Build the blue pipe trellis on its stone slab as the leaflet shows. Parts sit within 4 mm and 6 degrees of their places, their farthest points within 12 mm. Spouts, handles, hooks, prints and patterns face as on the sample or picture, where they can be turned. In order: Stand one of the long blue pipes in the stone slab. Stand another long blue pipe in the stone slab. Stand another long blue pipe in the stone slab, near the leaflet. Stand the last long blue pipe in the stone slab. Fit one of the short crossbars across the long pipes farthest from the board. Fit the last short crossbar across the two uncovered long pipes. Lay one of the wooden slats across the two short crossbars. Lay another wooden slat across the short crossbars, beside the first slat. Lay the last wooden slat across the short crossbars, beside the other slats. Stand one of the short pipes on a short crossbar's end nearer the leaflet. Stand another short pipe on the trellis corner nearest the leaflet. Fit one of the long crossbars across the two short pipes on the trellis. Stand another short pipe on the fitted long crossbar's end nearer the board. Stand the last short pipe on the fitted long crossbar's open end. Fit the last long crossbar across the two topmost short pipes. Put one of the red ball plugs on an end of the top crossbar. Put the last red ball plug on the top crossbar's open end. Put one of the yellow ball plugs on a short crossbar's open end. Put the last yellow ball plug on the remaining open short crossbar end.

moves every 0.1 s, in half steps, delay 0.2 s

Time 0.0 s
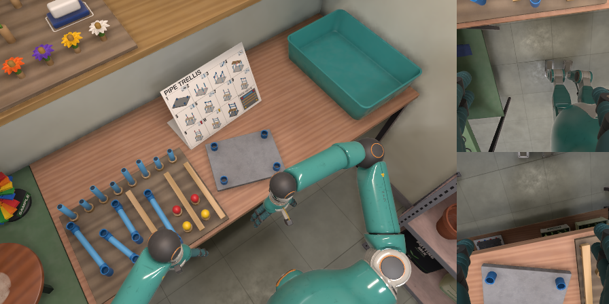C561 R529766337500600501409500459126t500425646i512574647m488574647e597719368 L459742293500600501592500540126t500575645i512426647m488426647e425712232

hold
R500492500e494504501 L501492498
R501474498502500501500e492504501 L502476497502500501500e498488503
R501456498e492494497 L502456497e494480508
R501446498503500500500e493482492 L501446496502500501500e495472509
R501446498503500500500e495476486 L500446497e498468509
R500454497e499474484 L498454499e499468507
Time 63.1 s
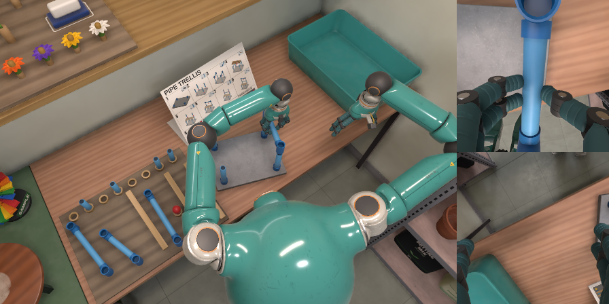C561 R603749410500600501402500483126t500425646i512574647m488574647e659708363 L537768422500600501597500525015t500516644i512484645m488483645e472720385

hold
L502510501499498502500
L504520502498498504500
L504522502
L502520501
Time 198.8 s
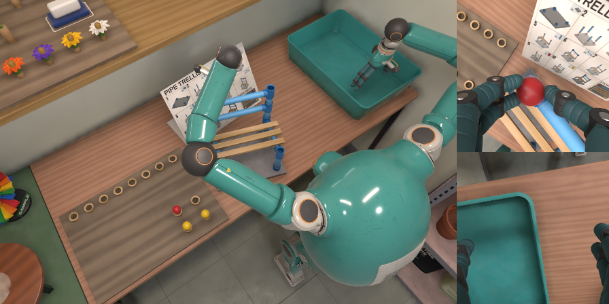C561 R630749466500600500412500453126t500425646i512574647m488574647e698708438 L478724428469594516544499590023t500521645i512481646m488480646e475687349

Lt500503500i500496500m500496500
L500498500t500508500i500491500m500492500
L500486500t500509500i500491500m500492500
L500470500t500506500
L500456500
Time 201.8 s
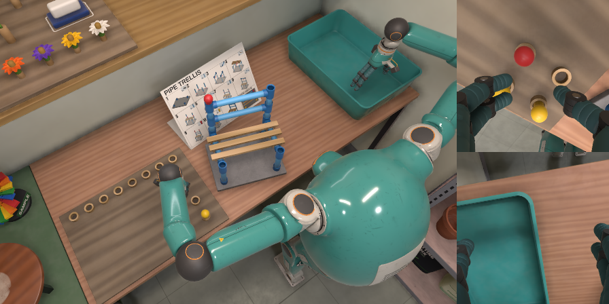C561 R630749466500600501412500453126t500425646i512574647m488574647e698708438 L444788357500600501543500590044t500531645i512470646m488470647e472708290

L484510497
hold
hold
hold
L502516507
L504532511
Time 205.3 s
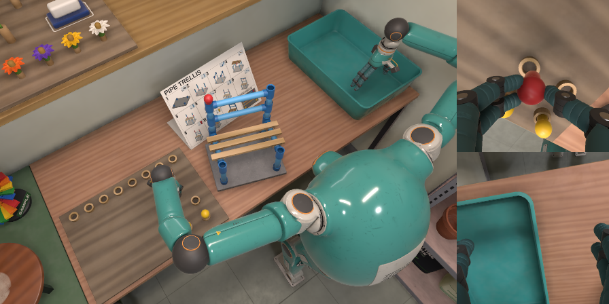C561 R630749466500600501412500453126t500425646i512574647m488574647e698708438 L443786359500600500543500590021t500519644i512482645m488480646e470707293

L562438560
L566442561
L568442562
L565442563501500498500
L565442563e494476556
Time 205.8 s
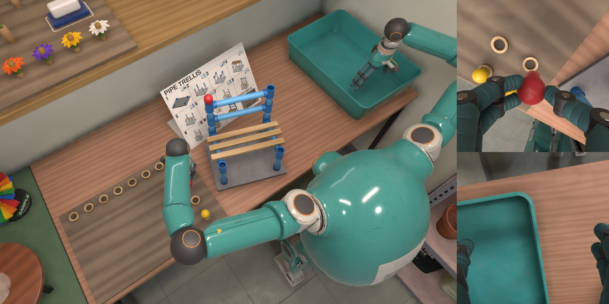C561 R630749466500600501412500453126t500425646i512574647m488574647e698708438 L459768374500600500544500590021t500519644i512482645m488480646e468705301

L565444563
L565442563
L565442563500500500500
L565442563
L565444560
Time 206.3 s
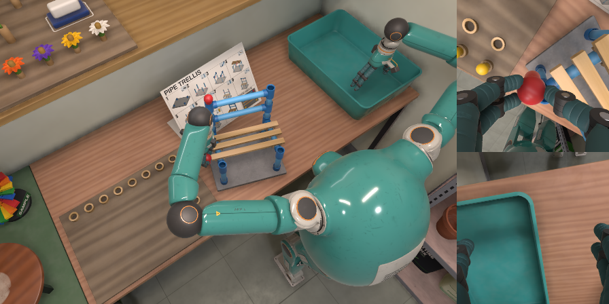C561 R630749466500600501412500453126t500425646i512574647m488574647e698708438 L477753391500600500544500590021t500519644i512482645m488480646e466698319

L565442563e519462573
L565442563502500501500
L566442561
L566442561
L563444561
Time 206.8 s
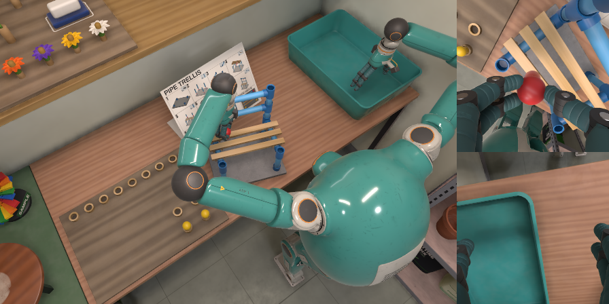C561 R630749466500600500412500453126t500425646i512574647m488574647e698708438 L495737408499600500544500590021t500519644i512482645m488480646e472688339

L565444563e547464568
L565444563
L566442561
L565444560
L566442561
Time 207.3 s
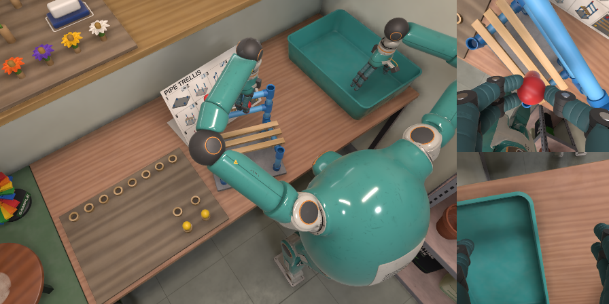C561 R630749466500600501412500453126t500425646i512574647m488574647e698708438 L514721424500600500544500590021t500519644i512482645m488480646e485679359

L565448560502500501500
L556476552
L544502541
L524522527
L511526512
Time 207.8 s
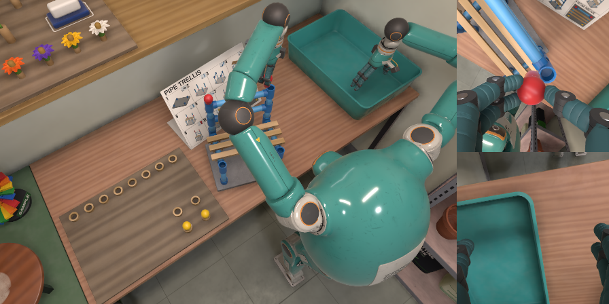C561 R630749466500600501412500453126t500425646i512574647m488574647e698708438 L530710439499600500544500590021t500519644i512482645m488480646e502676375

L503518503
hold
hold
hold
L497512500497500500500e500498500
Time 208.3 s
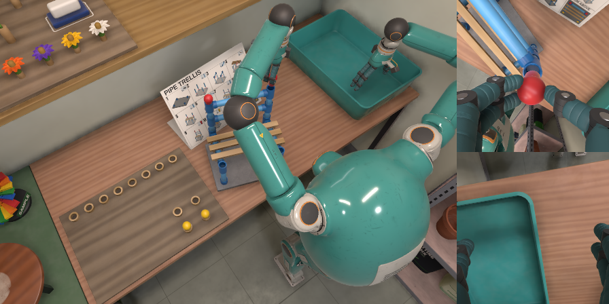C561 R630749466500600501412500453126t500425646i512574647m488574647e698708438 L533714442499600500544500590021t500519644i512482645m488480646e502677377

L496522502
L497524503497500500500
L499522502
L500524500
L501524498
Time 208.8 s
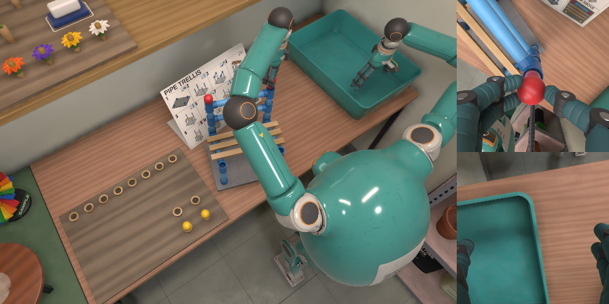C561 R630749466500600500412500453126t500425646i512574647m488574647e698708438 L532719442499600498544502590021t500519644i512482645m488480646e502678377

L500520500
Lt500474488m500524490
hold
hold
L498514499
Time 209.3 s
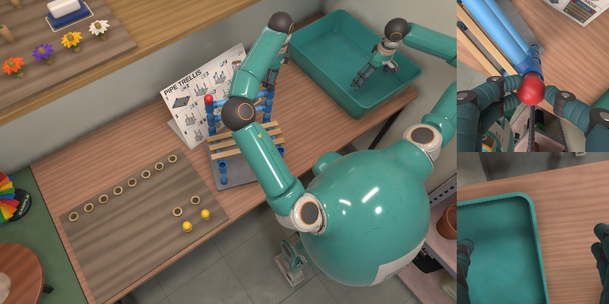C561 R630749466500600500412500453126t500425646i512574647m488574647e698708438 L533722442499600499544501590021t500519644i512482645m488480646e501679377

L498522499
L498526499
L498524499
L498518499
hold
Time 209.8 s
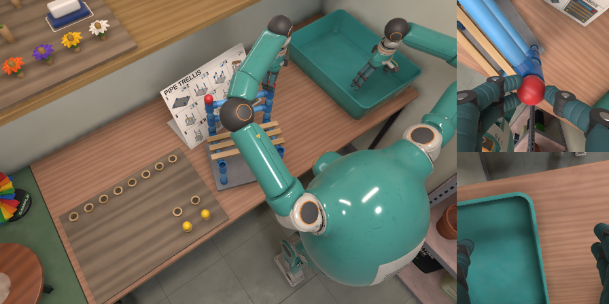C561 R630749466500600500412500453126t500425646i512574647m488574647e698708438 L533724442499600499544501590021t500519644i512482645m488480646e499680377

hold
L499516502
Lt500480492i500515495m500518493
L499508502t500493498i500505499m500507499
L500502500t500501500i500499500m500499500
L500500500t500502500i500498500m500498500
Lt500503500i500497500m500497500
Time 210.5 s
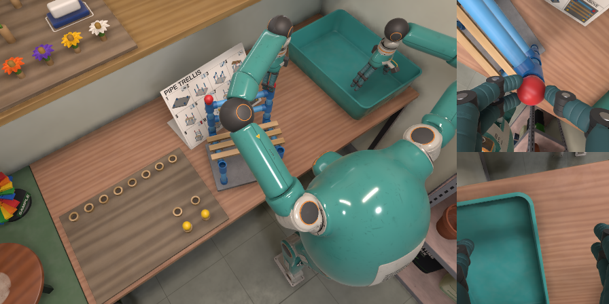C561 R630749466500600500412500453126t500425646i512574647m488574647e698708438 L533724442499600499544501590023t500520644i512481646m488479646e499680377

Lt500504500i500496500m500496500
L500500500t500509501i500490501m500492500
L500486500
L500470500
L503456500
L498448499
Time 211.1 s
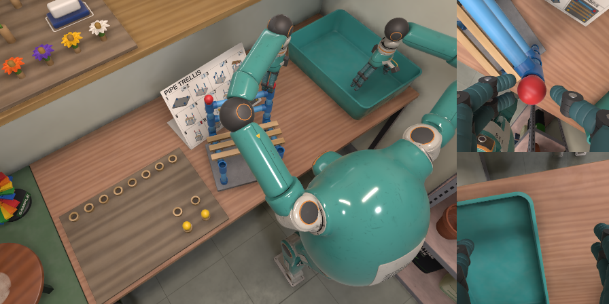C561 R630749466500600501412500453126t500425646i512574647m488574647e698708438 L533722442499600498544502590041t500530645i512471646m488471646e501679377

L491444489t500501500
L480454474
L462490453
L446532434e431502436
L440556429
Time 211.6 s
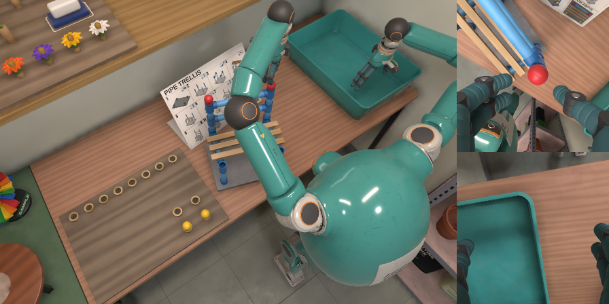C561 R630749466499600501412500453126t500425646i512574647m488574647e698708438 L530709438499600499544502590044t500531645i512470646m488470646e499675372

L443558428
L446558431
L446560431
L445560430
L445560430500500497500
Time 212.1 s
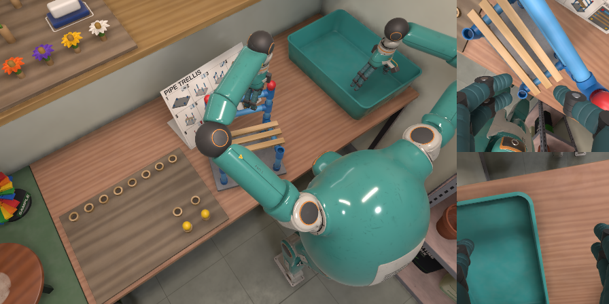C561 R630749466499600500412500453126t500425646i512574647m488574647e698708438 L514724419499600499544501590044t500531645i512470646m488470646e480681352

L445560430e459534419
L445560430e468532416
L446560431
L446560431
L445556430
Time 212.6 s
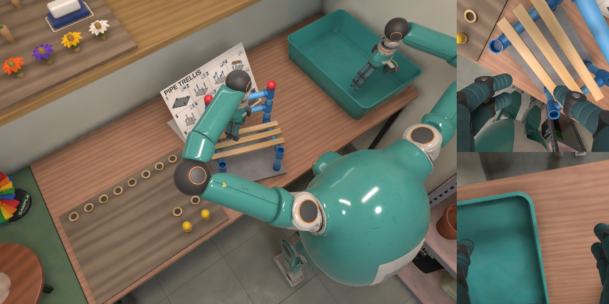C561 R630749466499600500412500453126t500425646i512574647m488574647e698708438 L499740400500600500544500590044t500531645i512470646m488470646e469691329

L445560430
L445560430
L445558430
L446558431
L446560431500502500500
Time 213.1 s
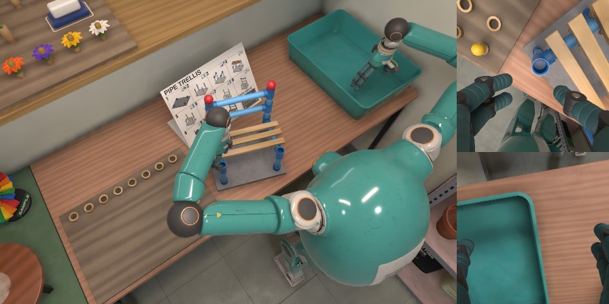C561 R630749466499600501412500453126t500425646i512574647m488574647e698708438 L484756381500600500544500590044t500531645i512470646m488470646e467702306

L445560430
L446558428500500500500
L447558430
L446560431e528520444
L445560430
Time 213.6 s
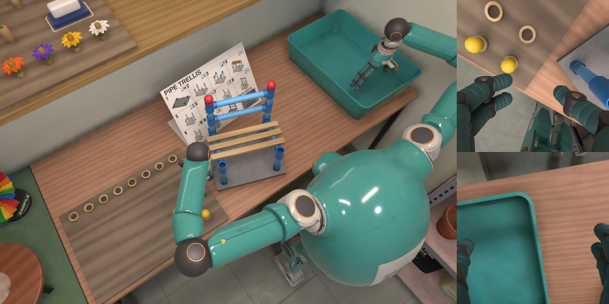C561 R630749466499600501412500453126t500425646i512574647m488574647e698708438 L469773362500600500544500590044t500531645i512470646m488470646e474708286

L446558431
L454550438500500500500
L461542450
L471530464
L481520476
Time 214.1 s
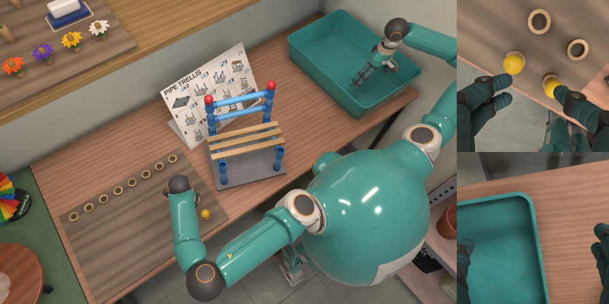C561 R630749466500600501412500453126t500425646i512574647m488574647e698708438 L454788344500600500544500590044t500531645i512470646m488470646e480710276

L489510488
hold
hold
L502500501
L502502501
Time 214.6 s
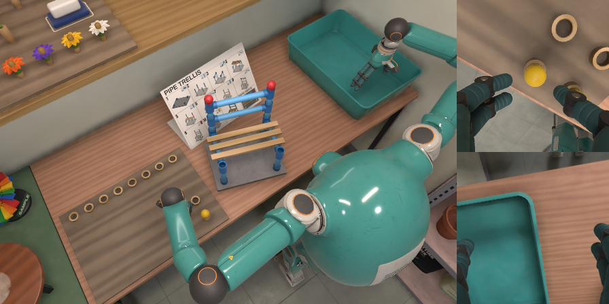C561 R630749466500600501412500453126t500425646i512574647m488574647e698708438 L451791340500600500544500590044t500531645i512470646m488470646e481710275

L502516504e495506503
L503530508501500498500
L502540507
L502542501
L500534500
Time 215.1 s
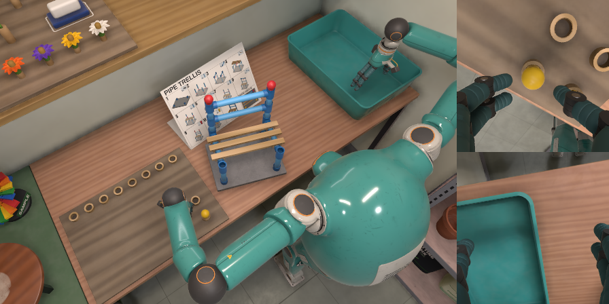C561 R630749466500600501412500453126t500425646i512574647m488574647e698708438 L451796341501600501544499590044t500531645i512470646m488470646e479710277

L501524498
L500512500
hold
hold
hold
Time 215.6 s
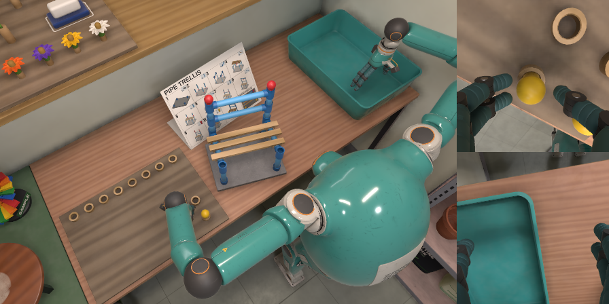C561 R630749466500600501412500453126t500425646i512574647m488574647e698708438 L451803341501600501544499590044t500531645i512470646m488470646e477710280

Lt500492500i500508500m500508500
Lt500489500i500512500m500512500
Lt500489500i500511500m500512500
Lt500493499i500505499m500505499
Lt500484494i500512496m500512496
Lt500474487i500520492m500519492
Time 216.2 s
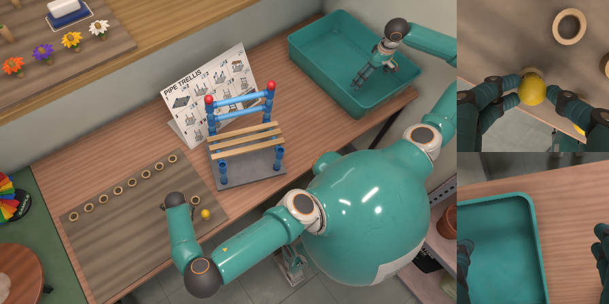C561 R630749466500600501412500453126t500425646i512574647m488574647e698708438 L451803341501600501544499590025t500522645i512479647m488480647e477710280

Lt500474487i500520492m500520492
Lt500474488i500521492m500521492
Li500522492
Li500522491
hold
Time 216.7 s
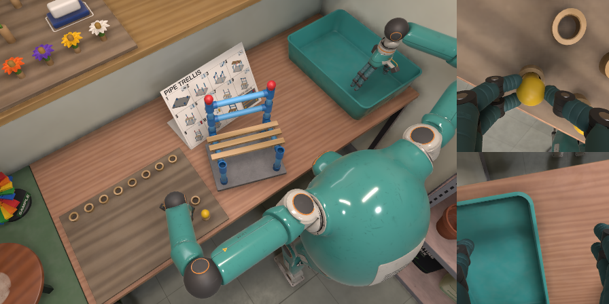C561 R630749466500600501412500453126t500425646i512574647m488574647e698708438 L451803341501600501544499590021t500519644i512481646m488481646e477710280

L500494500
L500482500t500475488i500520492m500520492
L500470500
L500462500
L509456511t500476489m500519493
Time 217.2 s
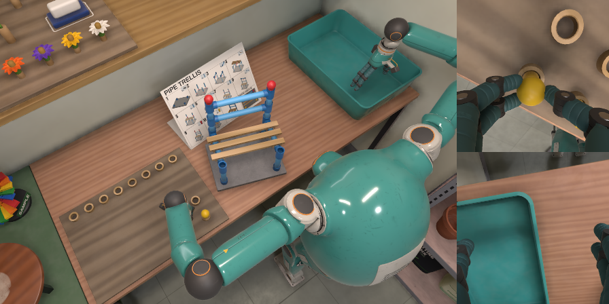C561 R630749466500600501412500453126t500425646i512574647m488574647e698708438 L451799341501600501544499590021t500519644i512481646m488481646e478710278

L523454531e499504502
L536450547e489504512
L545444561e482498524
L550436568e477492535
L551438566
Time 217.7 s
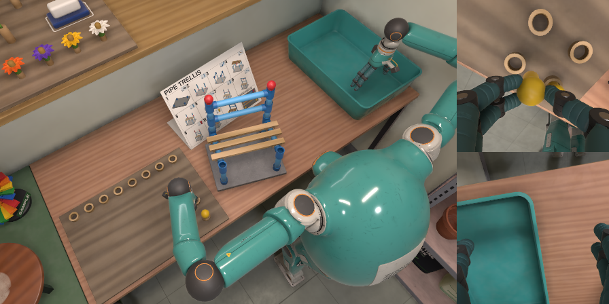C561 R630749466499600501412500453126t500425646i512574647m488574647e698708438 L458785350500600501544499590021t500519644i512481646m488481646e477710279

L550436568500500500500
L550436568
L551436566500500500500
L551436569
L551436569
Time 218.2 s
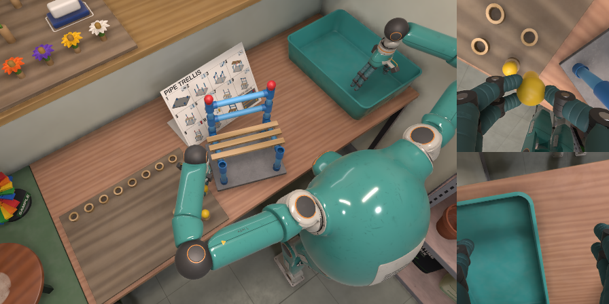C561 R630749466500600501412500453126t500425646i512574647m488574647e698708438 L473768368500600500544500590021t500519644i512481646m488481646e470706293

L551436569
L546454562
L540482554e494478564
L529508536500500500500e497486546
L514524518e500492521
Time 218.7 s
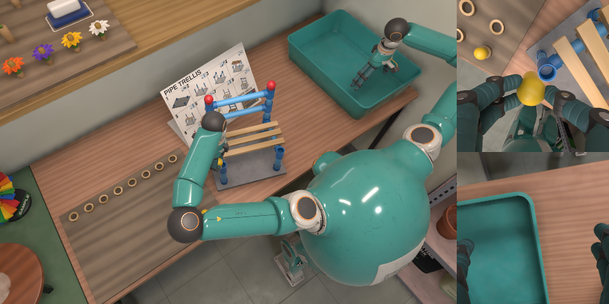C561 R630749466500600501412500453126t500425646i512574647m488574647e698708438 L486755385500600500544500590021t500519644i512481646m488481646e467699313

L503524505e499500504
L500512500
hold
hold
hold
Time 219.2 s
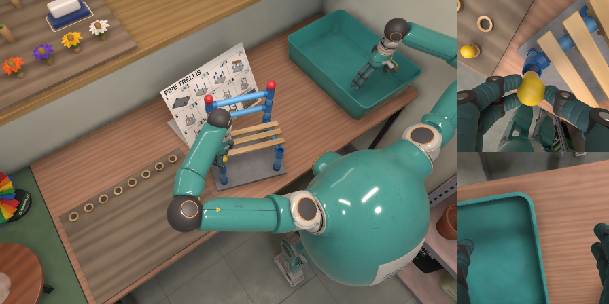C561 R630749466500600501412500453126t500425646i512574647m488574647e698708438 L488759388500600500544500590021t500519644i512481646m488481646e466699316

L499502502503500500500
L496506502
L495508503504500498500
L495508503
L497512500503500500500
L500518500
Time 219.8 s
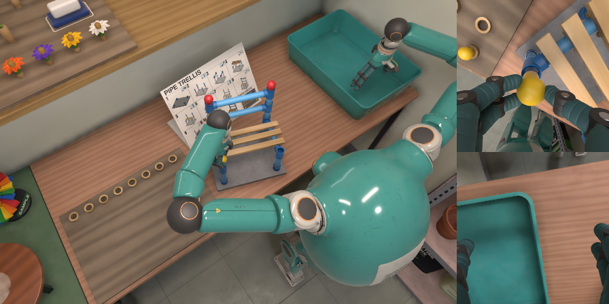C561 R630749466500600501412500453126t500425646i512574647m488574647e698708438 L487760388501600503544497590021t500519644i512481646m488481646e466699315

L501524498
L501526498
L500520500
hold
hold
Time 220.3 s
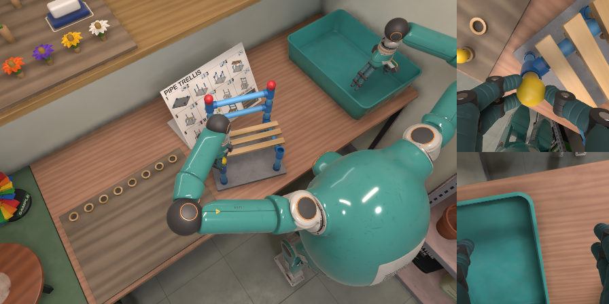C561 R630749466500600501412500453126t500425646i512574647m488574647e698708438 L487765388501600504544496590021t500519644i512481646m488481646e466700314

hold
L500516500
L500524497
L500528497
L498528499
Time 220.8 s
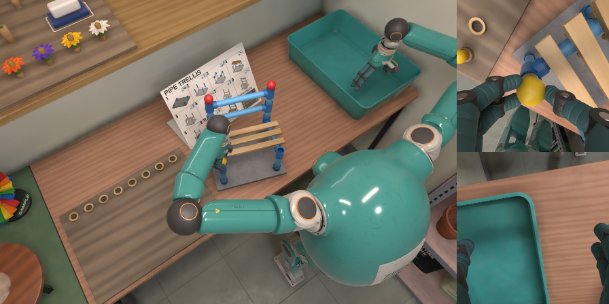C561 R630749466500600500412500453126t500425646i512574647m488574647e698708438 L487766389501600504544496590021t500519644i512481646m488481646e466701315

hold
L500518497
Lt500475488m500520492
hold
L500516497t500480492i500516495m500515495
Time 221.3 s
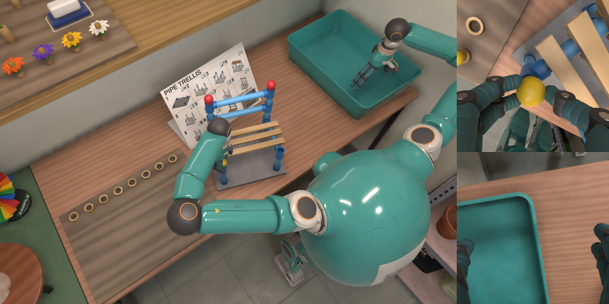C561 R630749466500600500412500453126t500425646i512574647m488574647e698708438 L487768389500600504544496590021t500519644i512481646m488481645e466701315

L498508499t500493498i500506499m500505499
L498500499t500501500i500499500m500499500
L500500500t500502500i500498500m500498500
Lt500503500i500497500m500497500
Lt500504500i500496500m500496500
L500498500t500509500i500491500m500491500
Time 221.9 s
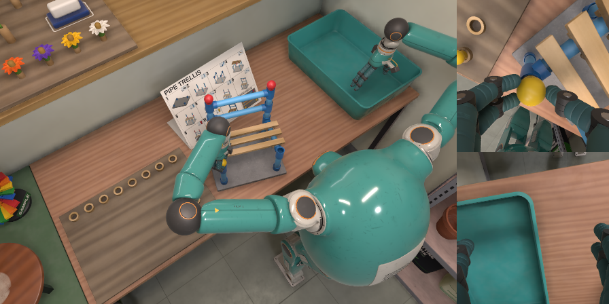C561 R630749466500600501412500453126t500425646i512574647m488574647e698708438 L487767389501600504544496590026t500522644i512479646m488478646e466701315

L500486500t500508501i500491501m500492501
L499470502i500494501
L500456500
L496452499
L474464490
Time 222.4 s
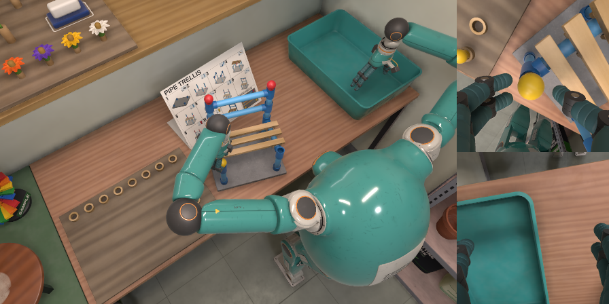C561 R630749466500600501412500453126t500425646i512574647m488574647e698708438 L487762389501600504544496590044t500531645i512470647m488470647e466700314

L450486478497500500500
L433516465
L426540454
L435554440499500502500
L450558429
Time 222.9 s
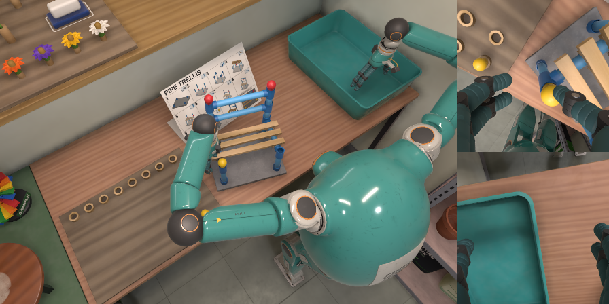C561 R630749466500600501412500453126t500425646i512574647m488574647e698708438 L473761381501600503544497590044t500531645i512469647m488470647e467703305

L470556423497500500500
L486556416
L502558416e534522426
L513558421499500502500
L515560441
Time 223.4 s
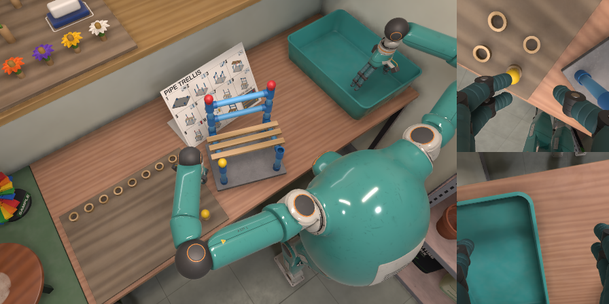C561 R630749466499600501412500453126t500425646i512574647m488574647e698708438 L466777360500600501544499590044t500531645i512469647m488470647e474708286

L512560462
L506550481
L502534491
L501518498
hold
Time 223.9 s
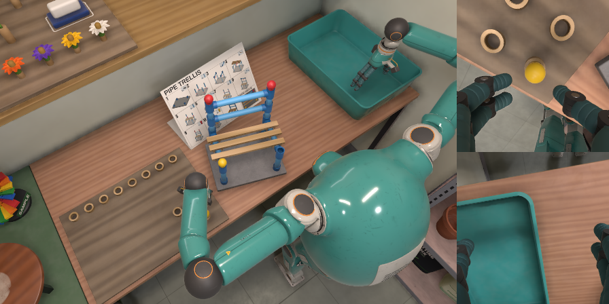C561 R630749466500600500412500453126t500425646i512574647m488574647e698708438 L468790351500600501544499590044t500531645i512469647m488470647e478709279

L500500500
hold
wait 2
L500516506
L501532511
L502542510497500500500
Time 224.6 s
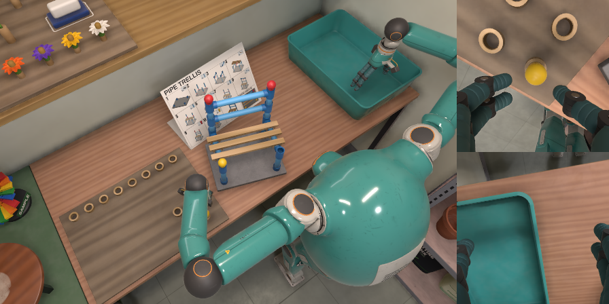C561 R630749466500600501412500453126t500425646i512574647m488574647e698708438 L468792351500600501544499590044t500531645i512469647m488470647e477709280

L502542504
L500534500
L498524499
L498514499
hold
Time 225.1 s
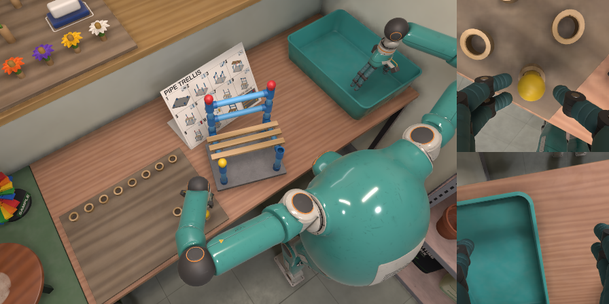C561 R630749466500600501412500453126t500425646i512574647m488574647e698708438 L469802352500600500544500590044t500531645i512469647m488470647e473708286

L500500500
hold
Lt500496500i500505500m500504500
Lt500488500i500513500m500512500
Lm500512500
Lt500496499i500504499m500504499
Lt500487495i500511496m500510497
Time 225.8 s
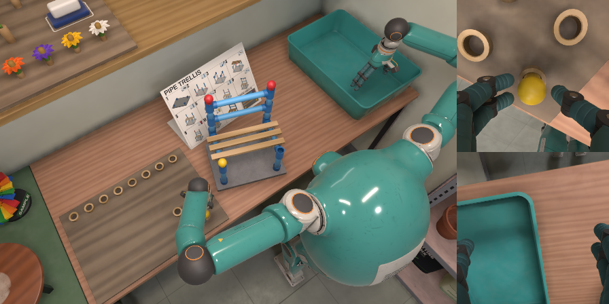C561 R630749466500600501412500453126t500425646i512574647m488574647e698708438 L468803352500600500544500590030t500524646i512477647m488476647e473708287

Lt500476489i500517493m500518493
Lt500472487i500521492m500522492
Li500521491m500522491
Lm500523491
Lt500475488i500520492
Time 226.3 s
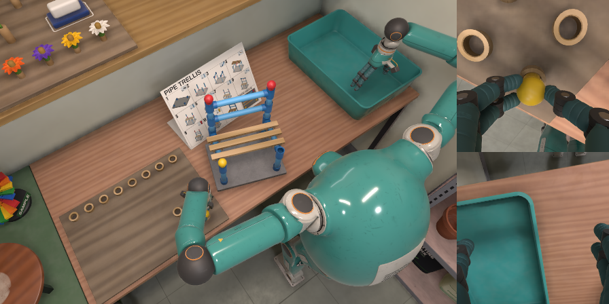C561 R630749466500600501412500453126t500425646i512574647m488574647e698708438 L469803352500600500544500590021t500519644i512482646m488480646e473709287

Lm500522491
L500498500t500476489i500519493m500521492
L500488500
L500476500
L500466500
L500456500e511508478
L502448501t500477490i500518493m500520493
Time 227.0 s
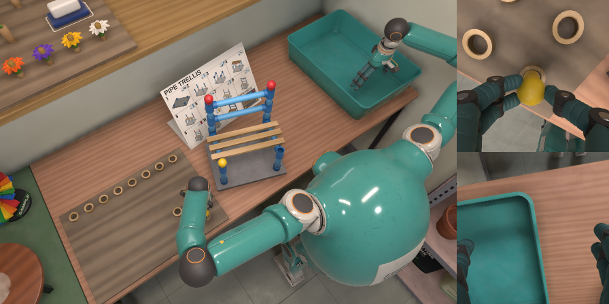C561 R630749466500600501412500453126t500425646i512574647m488574647e698708438 L468798352500600500544500590021t500519644i512482646m488480646e475708284

L500442503
L500430500
L499418502
L500414500t500478490
L500416500m500519493e504508493
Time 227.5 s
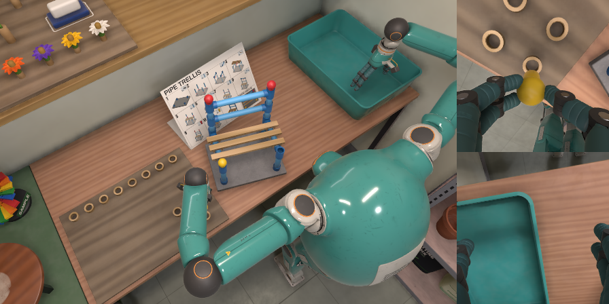C561 R630749466500600500412500453126t500425646i512574647m488574647e698708438 L468780352500600500544500590021t500519644i512482646m488480646e478710279

L499426502i500517494
L499440502
L500456500
L500470500
L500484500
